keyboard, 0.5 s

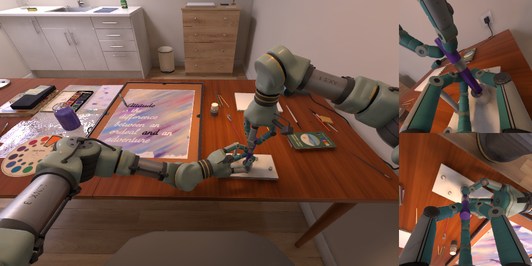R 172 401 405, 0 100 1, -100 0 6, 12, tips 0 -15 145, 12 6 145, -12 7 145. L 168 471 410, 92 4 40, 40 1 -92, 10, tips 0 20 146, 5 -8 143, -6 -8 142. Base. Head 0 42. Camera 1310, 0 67 74, 100 0 0

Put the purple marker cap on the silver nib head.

R> f2 z8 index -2 1 -2 middle 1 1 0 L> x10
